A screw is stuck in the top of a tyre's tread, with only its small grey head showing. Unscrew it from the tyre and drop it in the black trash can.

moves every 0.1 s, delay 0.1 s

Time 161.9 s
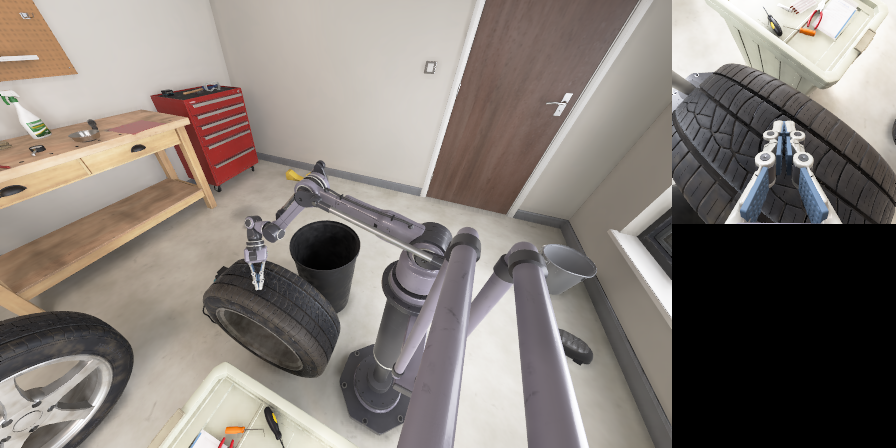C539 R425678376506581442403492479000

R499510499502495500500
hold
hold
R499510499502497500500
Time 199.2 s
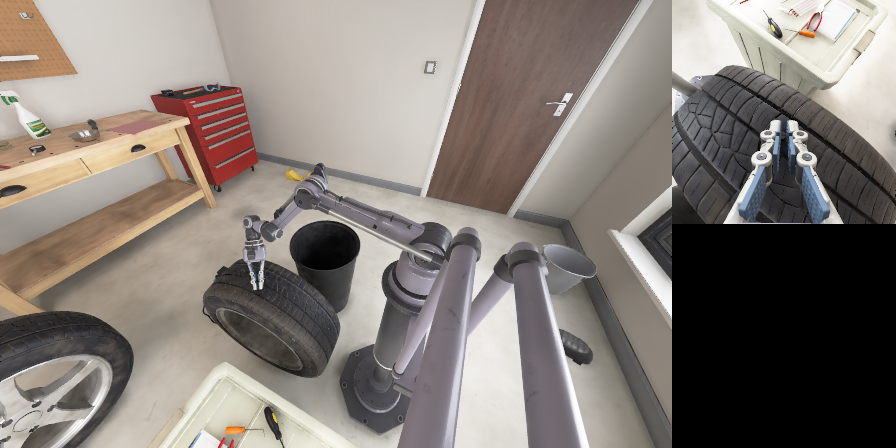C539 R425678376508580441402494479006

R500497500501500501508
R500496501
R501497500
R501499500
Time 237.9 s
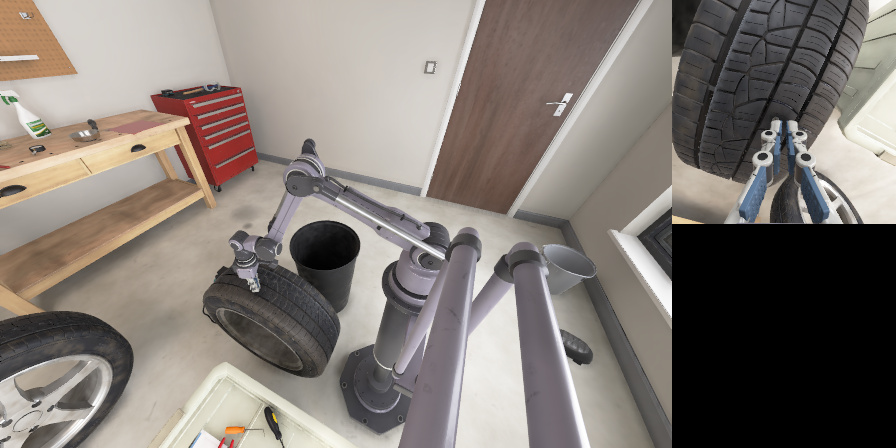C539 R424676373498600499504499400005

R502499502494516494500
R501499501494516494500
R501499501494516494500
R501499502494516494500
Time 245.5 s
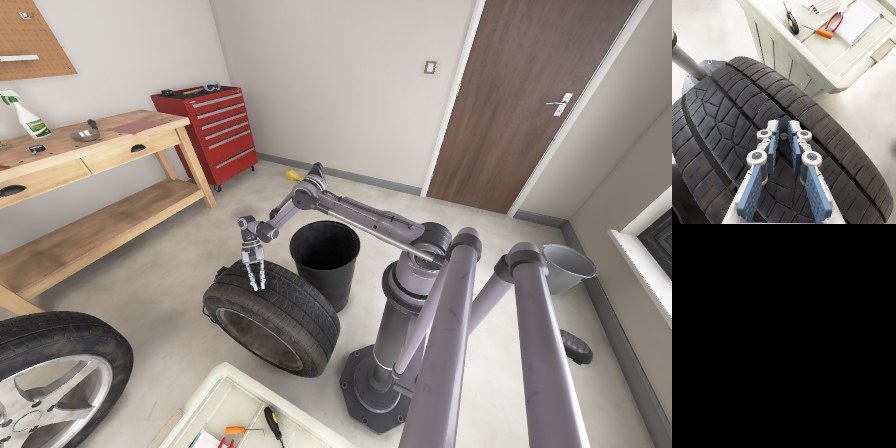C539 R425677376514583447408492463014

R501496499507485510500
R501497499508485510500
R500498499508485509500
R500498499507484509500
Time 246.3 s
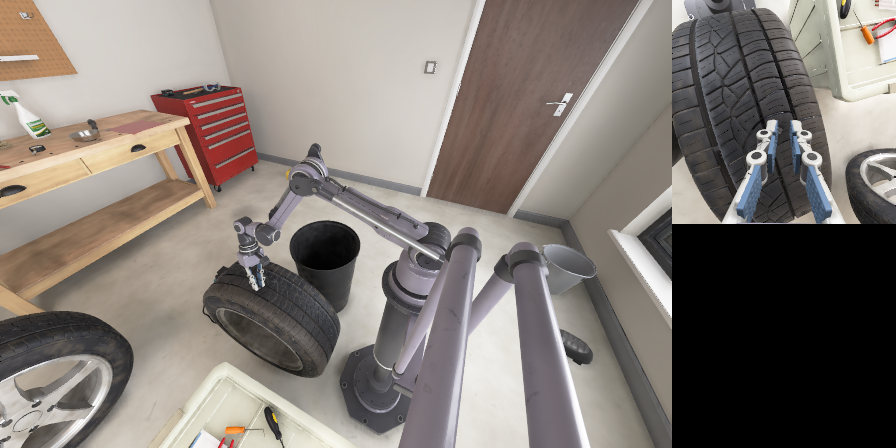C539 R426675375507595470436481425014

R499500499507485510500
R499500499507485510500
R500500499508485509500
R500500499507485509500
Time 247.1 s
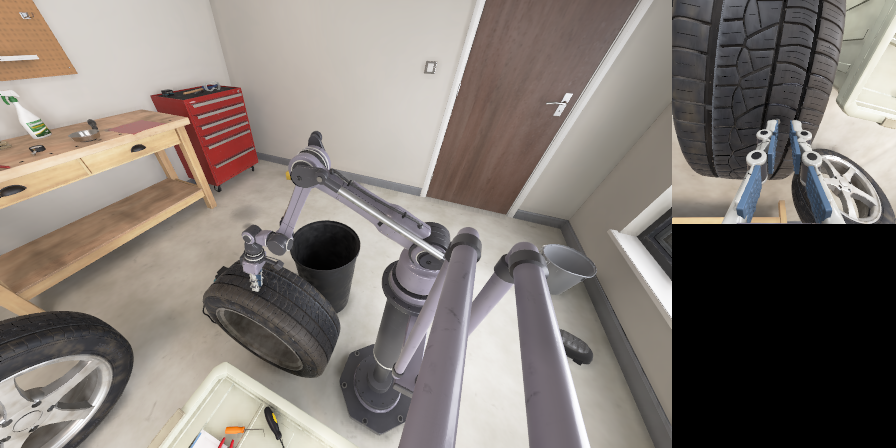C539 R425675374485599491486489402014

R500502498507485510500
R499503498507485510500
R498504499507485509500
R499504499507486509500
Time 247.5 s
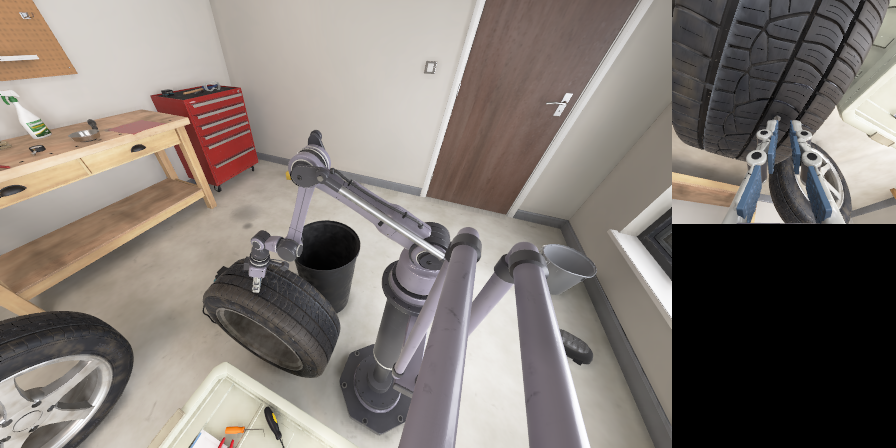C539 R425676373472596497510500401014

R499503499504492506500
hold
R500500500500500500500
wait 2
R500502500
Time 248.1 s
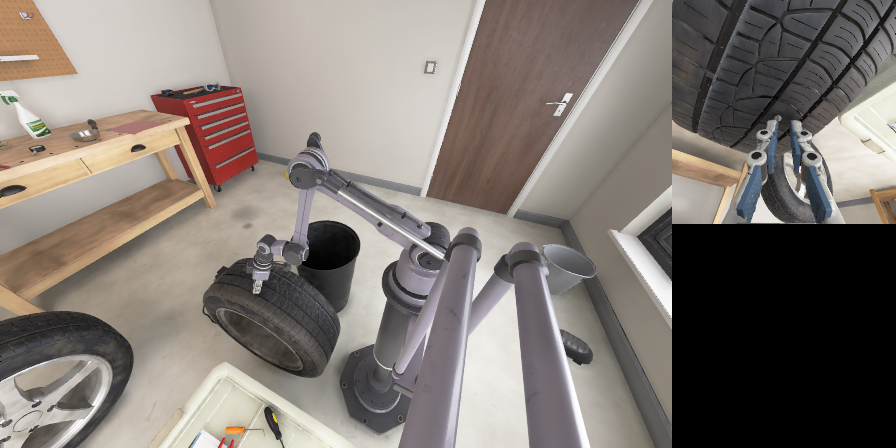C539 R424677373465594499520506402014

R500503500
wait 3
R499501499
hold
hold
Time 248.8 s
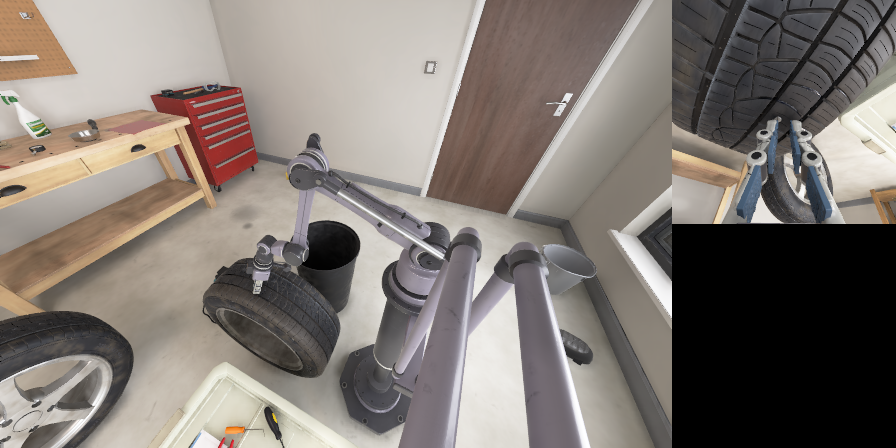C539 R424678373466594499520506402014

hold
R500501499
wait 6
R500501499
hold
hold
hold
R499501498
hold
hold
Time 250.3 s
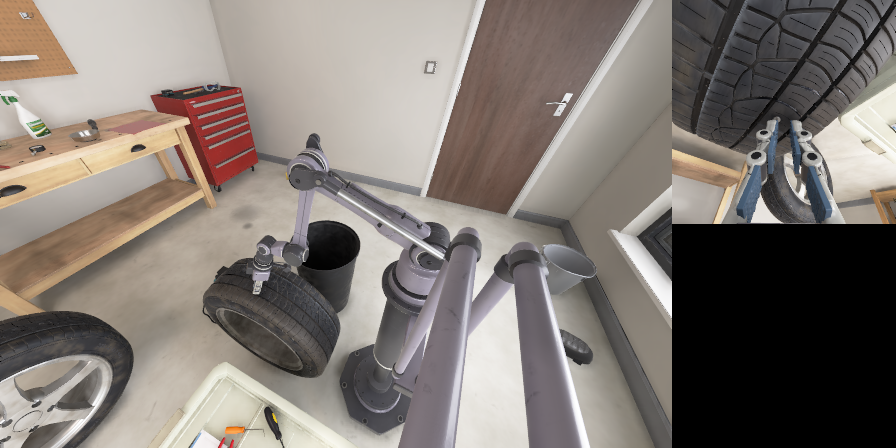C539 R424678373465594499520506402015

R500501499
hold
hold
hold
R500501499
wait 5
R500499499
R501497500499501499485
R501495501496506496500
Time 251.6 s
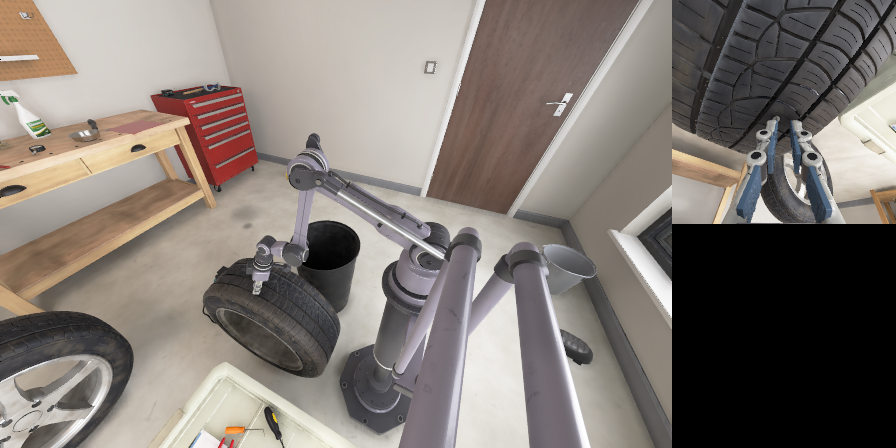C539 R424678373466594499520506402015

R501495502494512493500
R501497502493515491500
R501499502492516491500
R501499502492516492500
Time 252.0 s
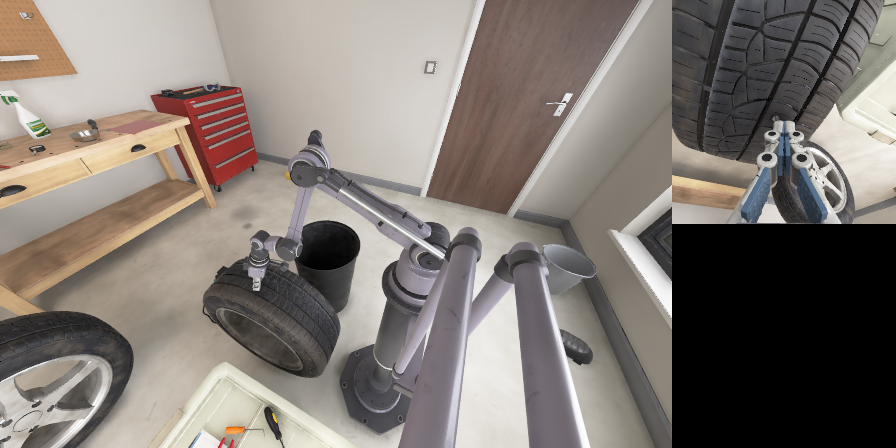C539 R425676373476597495502496400000

R501499501492515492500
R500499501492515491500
R500500502493515491500
R501500502493515491500
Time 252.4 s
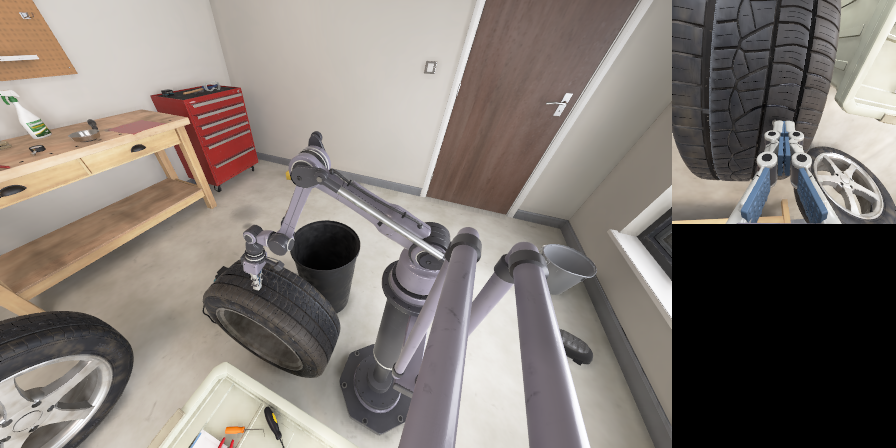C539 R425675374486598489480486403000

R501500501492515492500
R500500501492515492500
R500500501492515491500
R501500502493515491500
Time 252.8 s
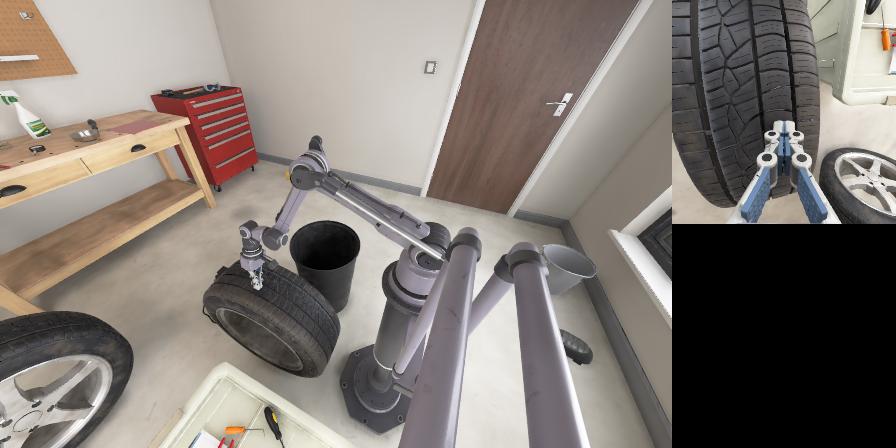C539 R425675374496598478453479414000

R501500501493515492510
R500501501492516492508
R500501501492516491500
R500501501492515491500
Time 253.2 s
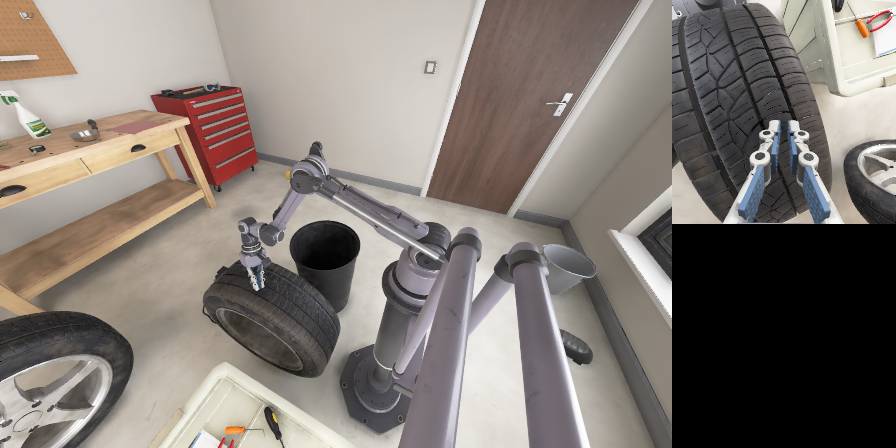C539 R426675375503594467431478431006

R500501501492515492500
R500501502493515492500
R500501501493515491500
R499502501492515491500
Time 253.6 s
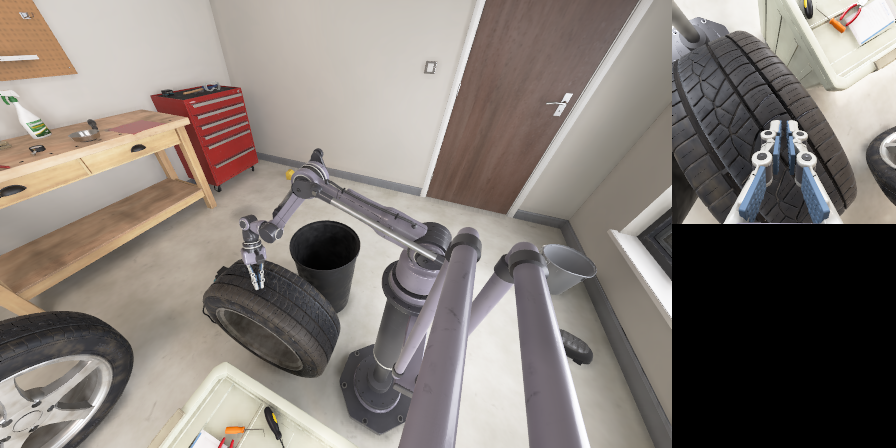C539 R426676376506590457416481448006

R500502502492515492500
R500502501492515492500
R499503501493514492500
R500502501496509495500
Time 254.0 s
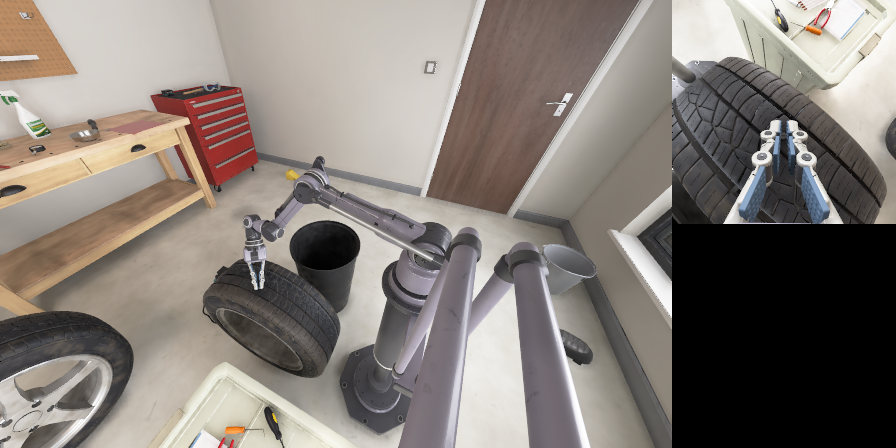C539 R426677376506583444404490474006

R500501500
hold
hold
R500501500
hold
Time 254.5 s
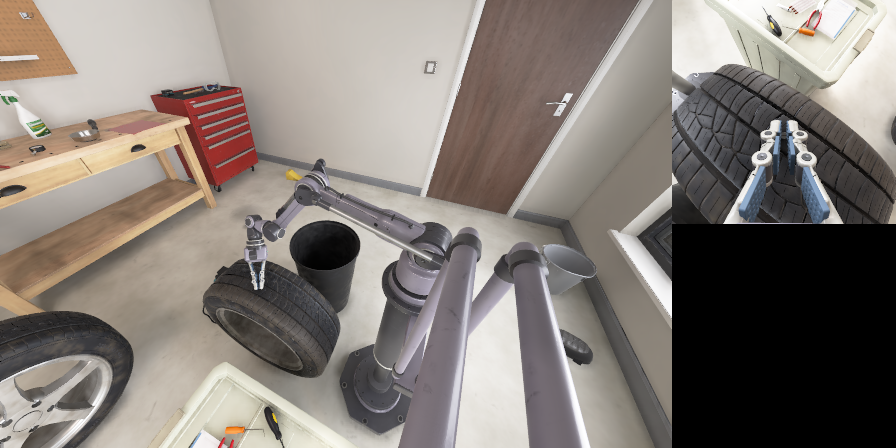C539 R425677376505581442403492479006

R500502500
R500503500
hold
R500502500
hold
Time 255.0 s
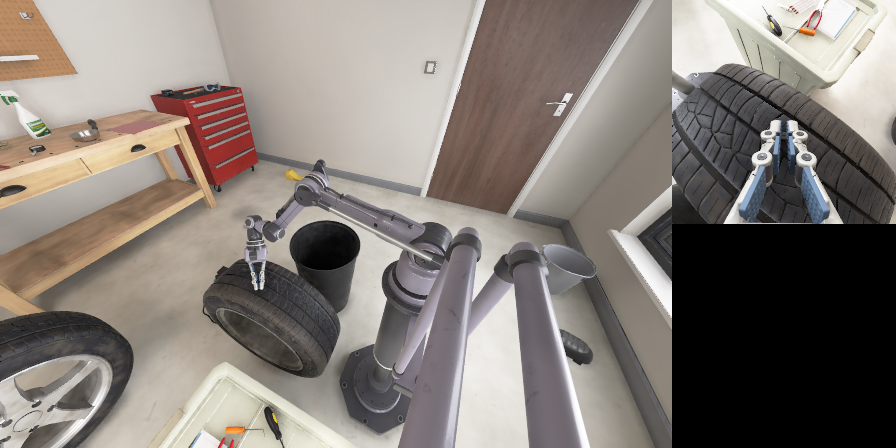C539 R425678376505581442403492479006

hold
R500503500
R500505500
R500507500
R500508500
R499510500
R499511499
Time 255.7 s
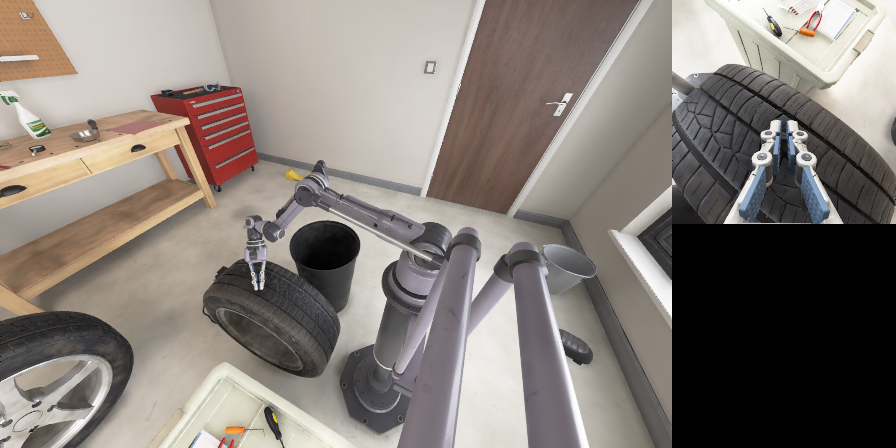C539 R425678376506581441403491479006

hold
hold
R500511499502499500500
R500511499502497500500
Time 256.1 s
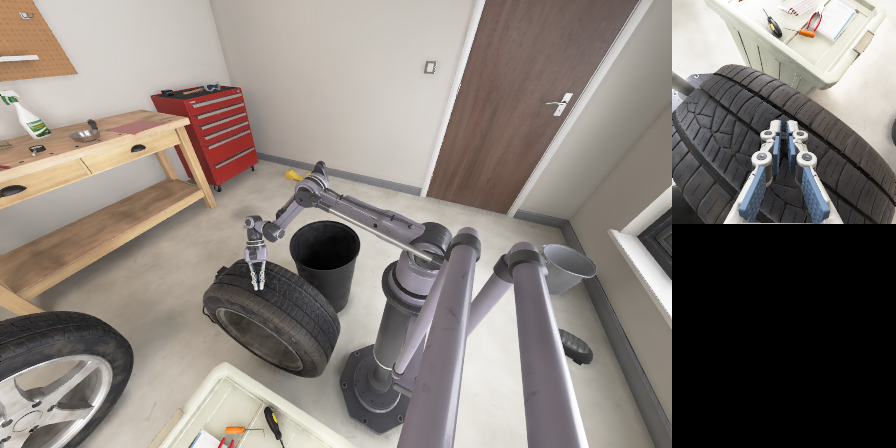C539 R425678376506580441403492479006

R500511499502495500500
R500511499502495500500
hold
hold
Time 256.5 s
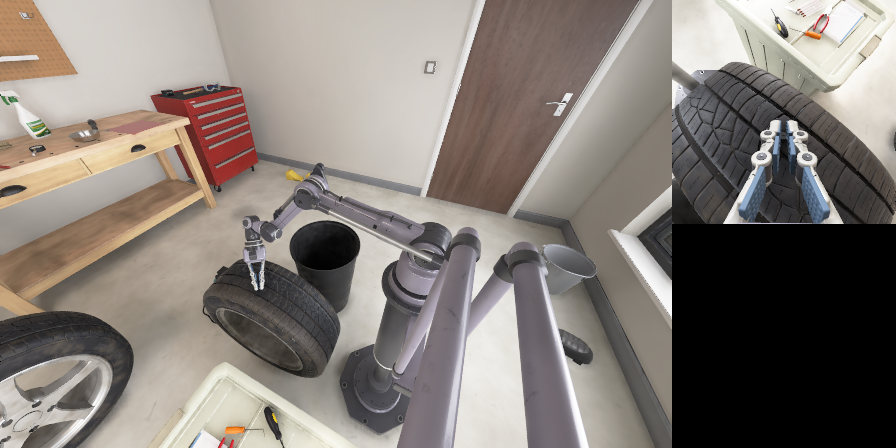C539 R425678376510580441404492473007

R500511499502498500500
R500511499503496500500
R500511499503496500500
R500511499503496500500
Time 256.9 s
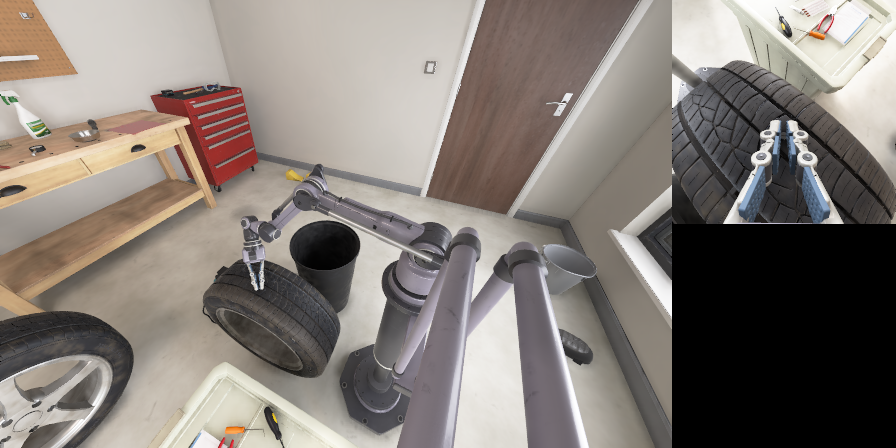C539 R425678376512581443405492469007

R500511500503497501500
hold
hold
R500507500
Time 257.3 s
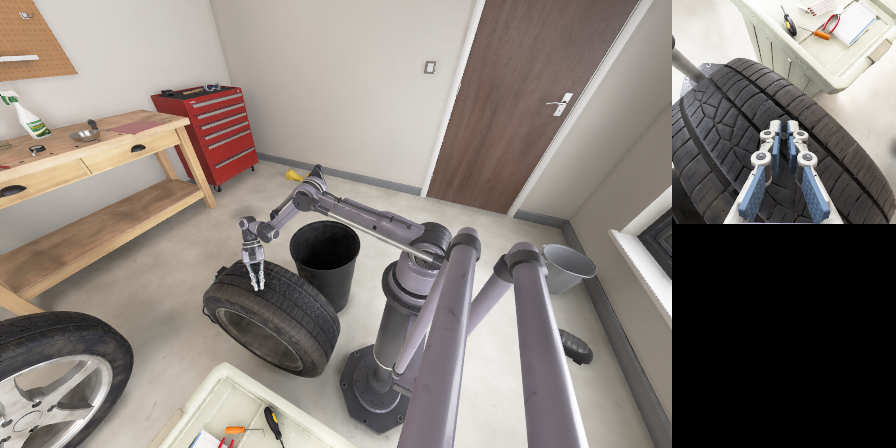C539 R425678376514582444406492466007

R500503500
R501500500501502500500
R501498501500505500500
R501498501498508500500
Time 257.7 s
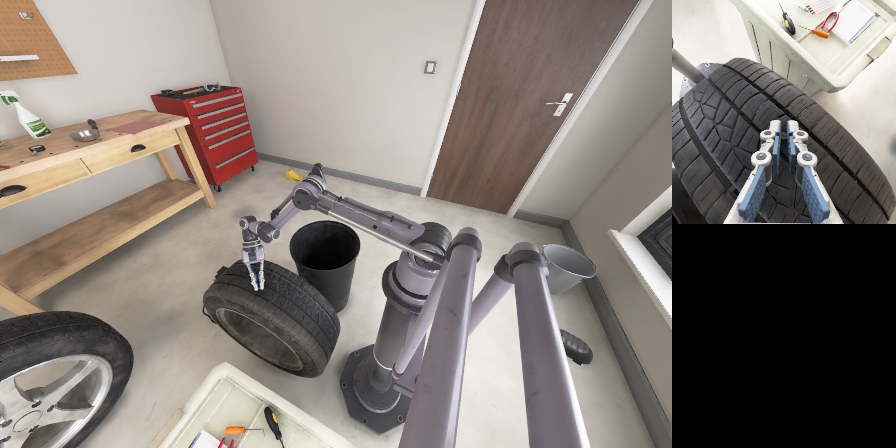C539 R425678376513582445406493467007

R501500501498510500500
R500500500499507500500
hold
hold
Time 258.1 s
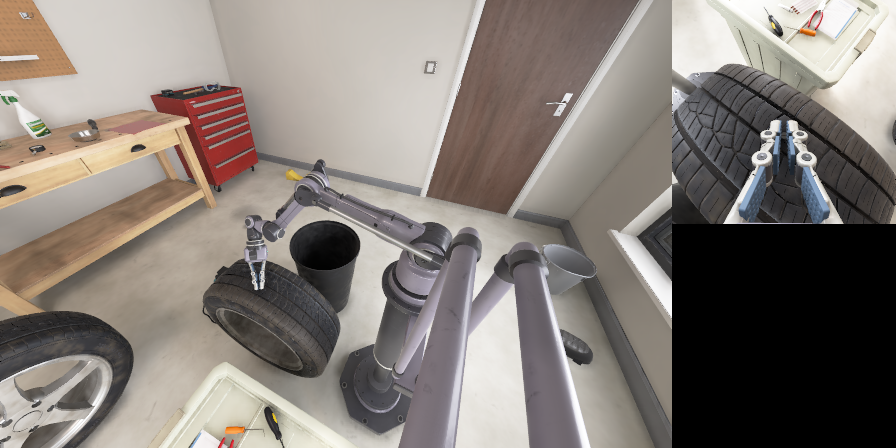C539 R426677376506581442403492479006

hold
hold
R500502500
R500503500
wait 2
R501502499
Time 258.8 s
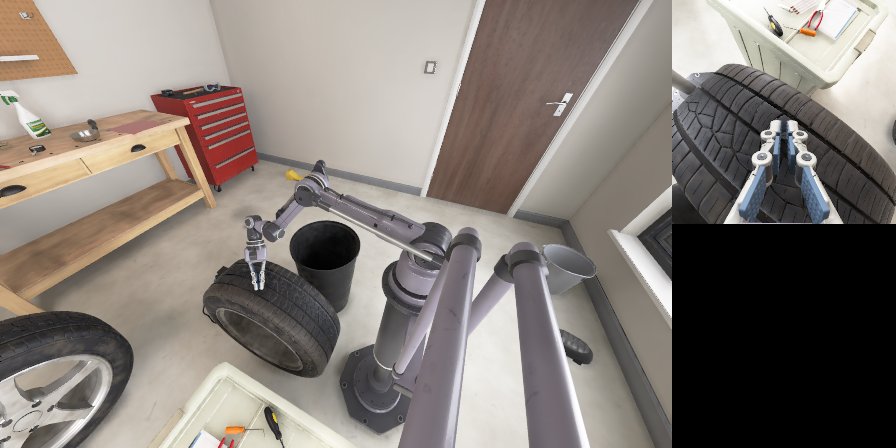C539 R426678376506581442403492479006

hold
hold
R501501499
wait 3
R500502499
hold
hold
R500503499
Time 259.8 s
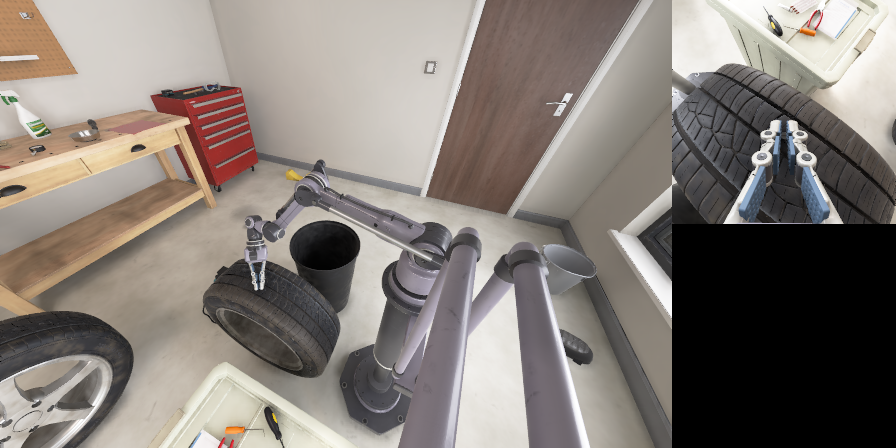C539 R426678376506581442403492479006

R500505499
R500507499
R500508499
R500510499
R500511499
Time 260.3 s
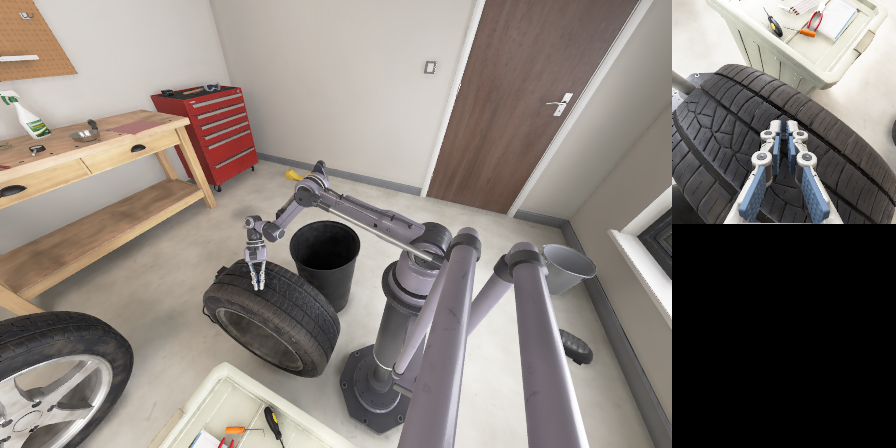C539 R425678376506581441403492479006

hold
hold
R500511499502499500500
R500511499502497500500
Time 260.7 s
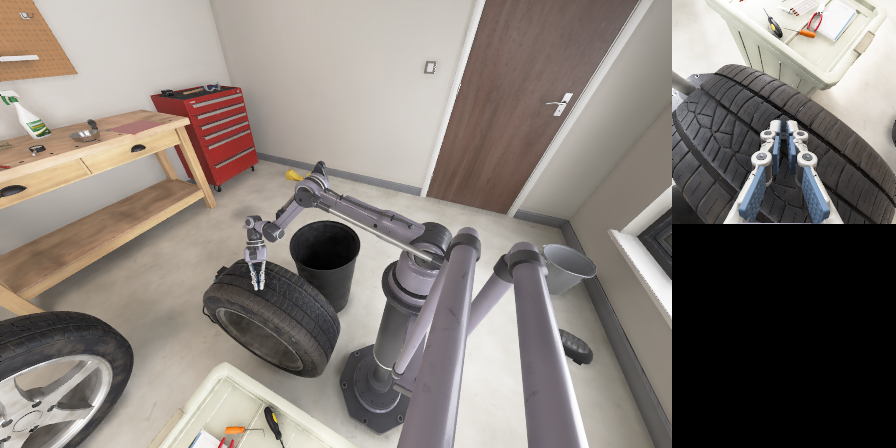C539 R425678376506580441403492478007

R500511499502496500500
R500511499502496500500
hold
hold
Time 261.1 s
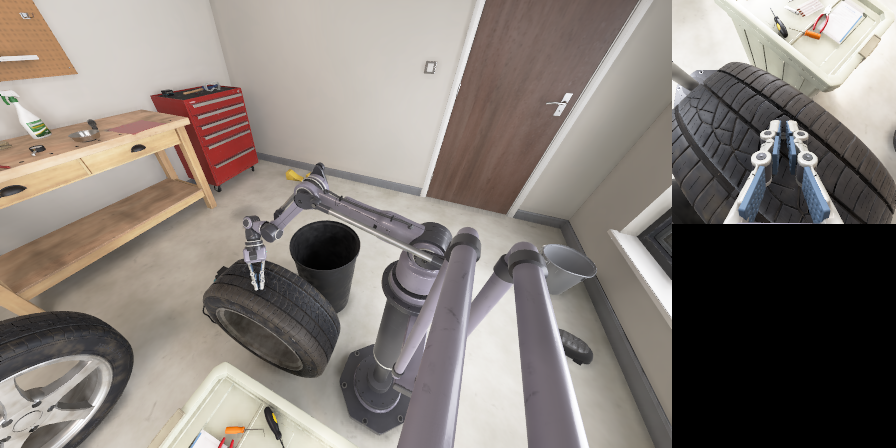C539 R425678376509581441404492473007

R500511499502498500500
R500511499503496500500
R500511499503495500500
R500511499503496500500
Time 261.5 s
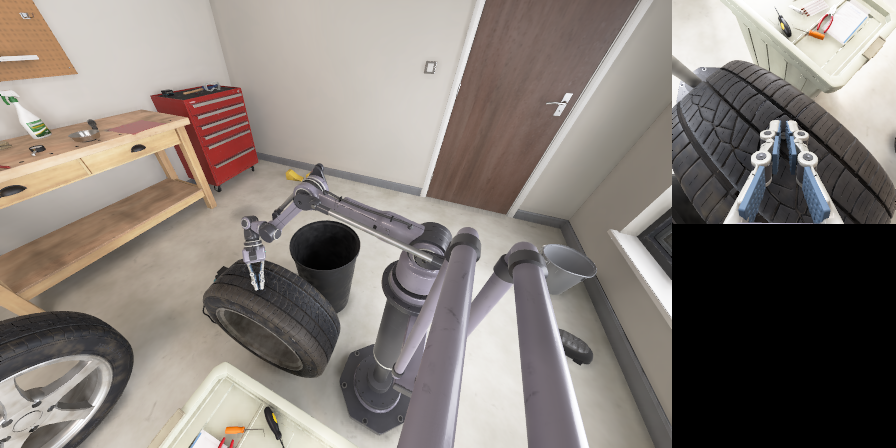C539 R425678376512581443405492469007

R500511499503498500500
hold
hold
R500507499
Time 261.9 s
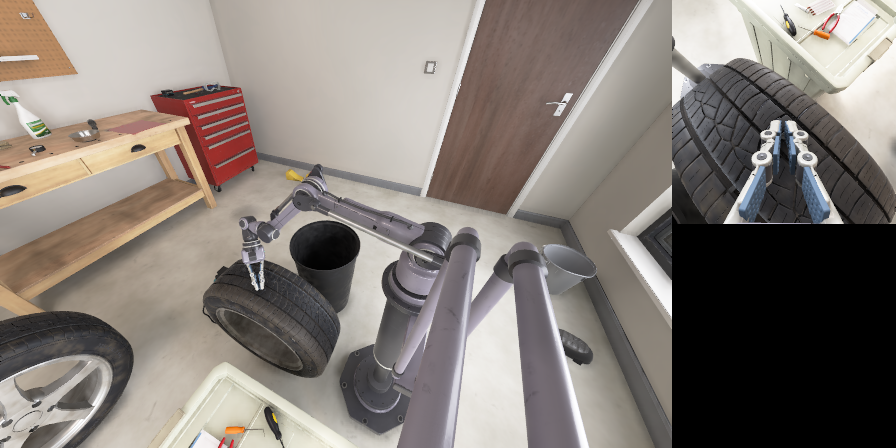C539 R425678376514582444406493466006

R500503499501502501500
R500500500
R500498500499502500505
R500498500499504500500
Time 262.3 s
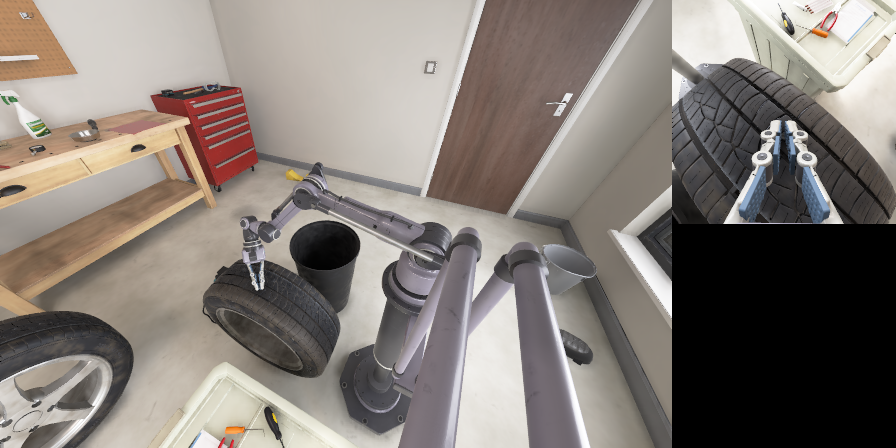C539 R426678376512582444405492468006

R500499500499506500500
R500499500499507500500
R500499500499507500500
hold
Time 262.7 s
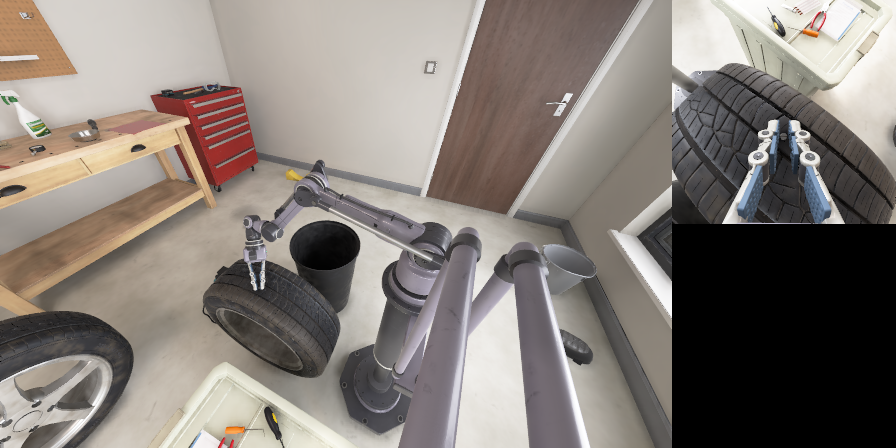C539 R426677376508581442403492476011

hold
hold
R500501500500500500497
hold
hold
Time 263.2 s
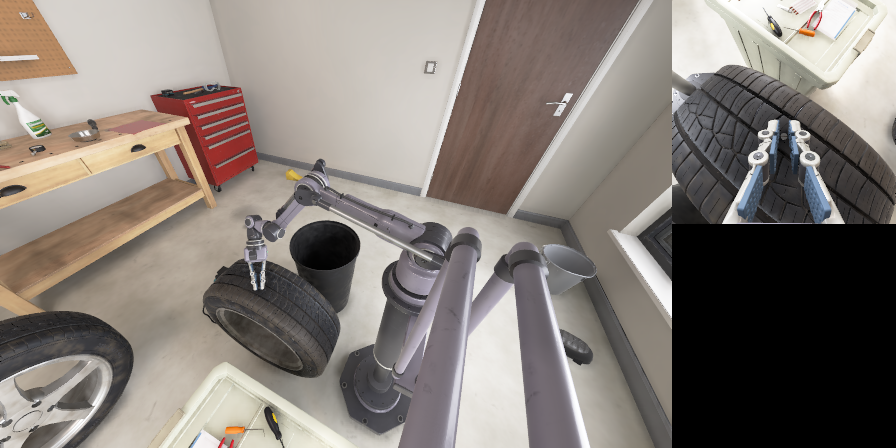C539 R426677376506581442402492479011

hold
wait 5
R499501500
R499502500
R500502500
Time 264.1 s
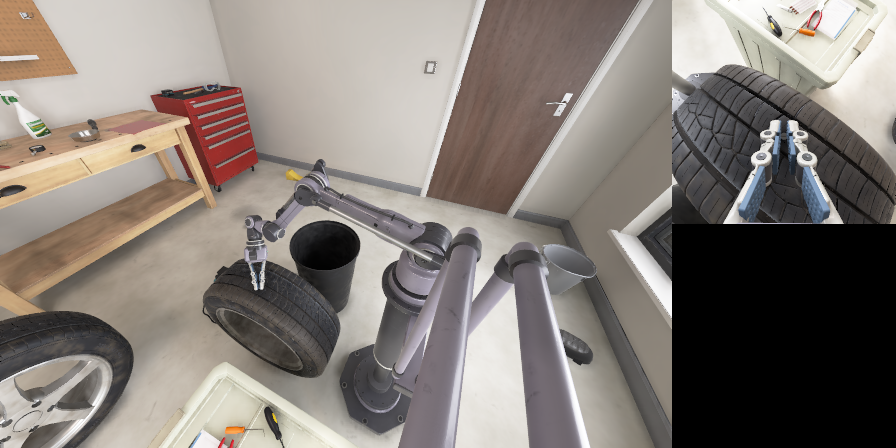C539 R426677376506581442402492479007

R500502500
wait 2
R500503500
R500505499
R500507499
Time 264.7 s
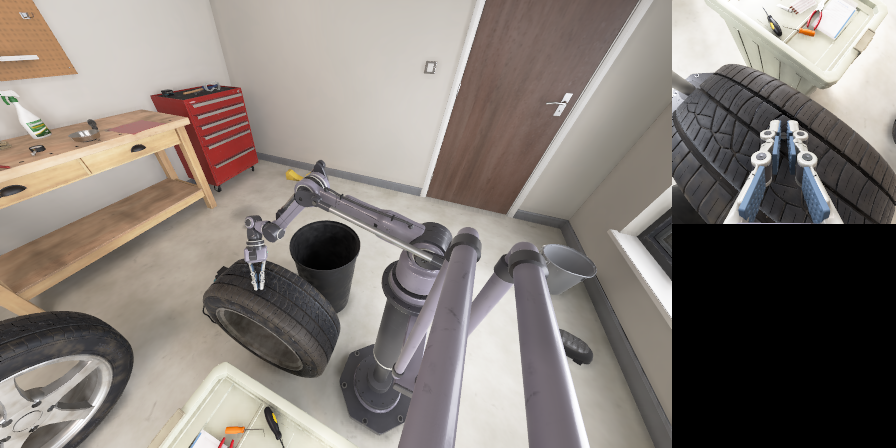C539 R425678376506581441403492479007

R500508499
R500510499
R499511499
hold
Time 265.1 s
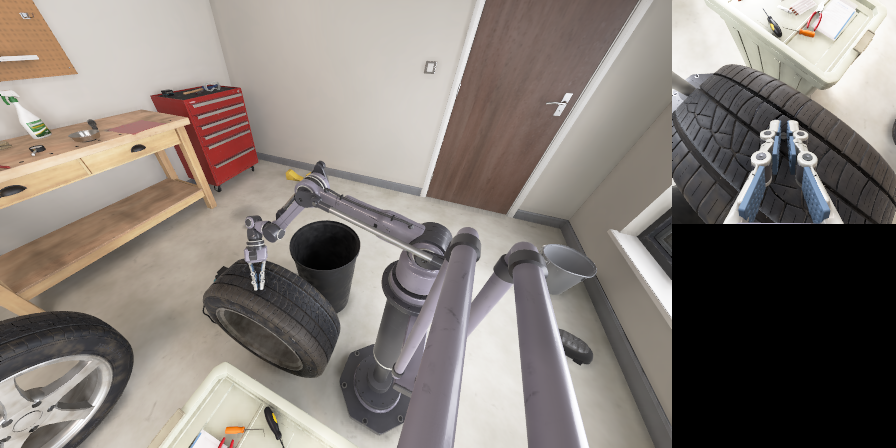C539 R425678376506580441403492479007

hold
hold
hold
hold
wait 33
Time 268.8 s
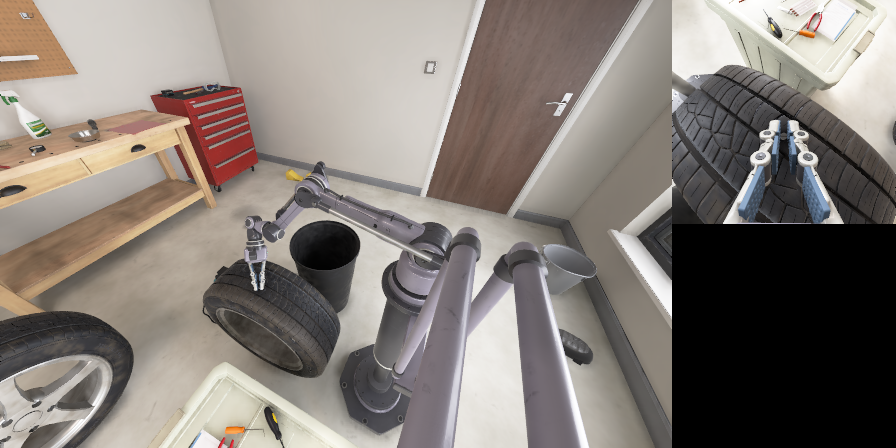C539 R425678376506580440403492479008

hold
hold
hold
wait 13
R499510499502498501500
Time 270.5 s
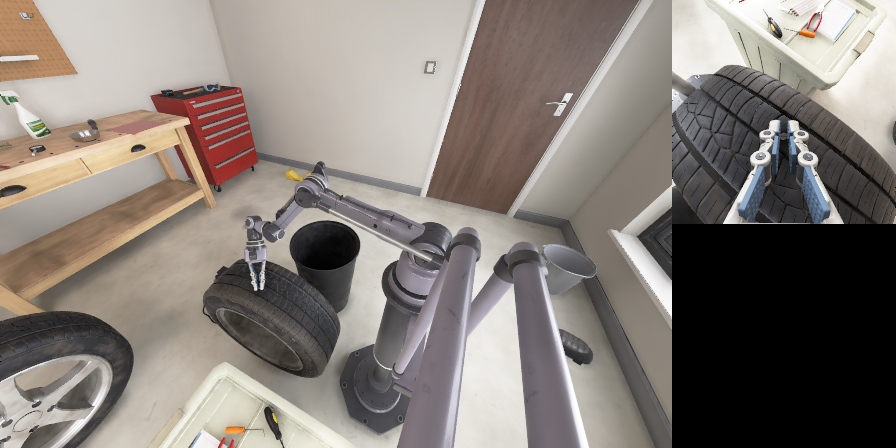C539 R425678376506580440403492479008

R499511499502496500500
R499511499502495500500
R499511499502495500500
hold
